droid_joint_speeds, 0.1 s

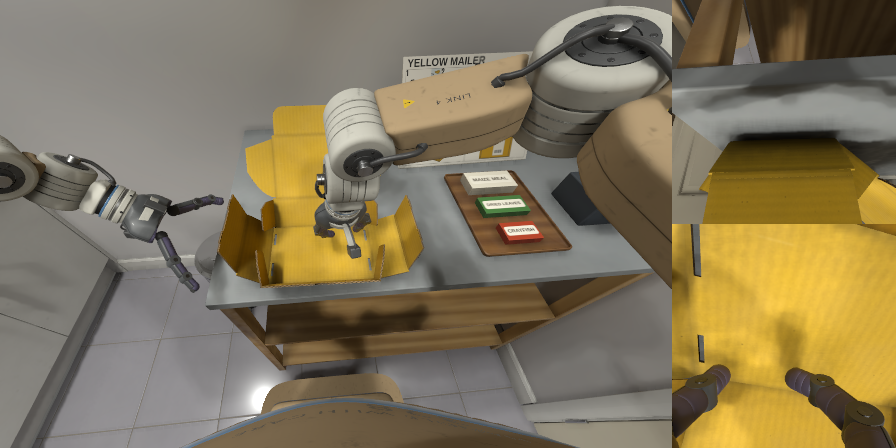R joints 103 -3 -108 90 -69 -8 83, 436 -30 850, 32 6 -95, -17 98 0, 40, tips 0 -49 146, 0 8 147. L joints 99 53 -116 94 -37 36 -39, 415 215 873, -3 -71 -71, 100 -3 -1, 126, tips 0 102 126, 0 -102 129. Torso joints 442. Base. Head -5 52. Camera 102 -4 1304, 62 -5 -79, -8 -100 0

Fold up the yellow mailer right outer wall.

[0.00, 0.00, 0.00, 0.00, 0.00, 0.00, 0.00, 0.74, 0.000, 0.052, 0.000, 0.000, -0.004, -0.020, 0.00, 0.00, 0.00, 0.00, 0.00, 0.00, 0.00, 0.00, 0.000, 0.000, 0.000, 0.000, 0.000, 0.000, 0.000, 0.000, 0.000, 0.00, 0.00, 0.00]
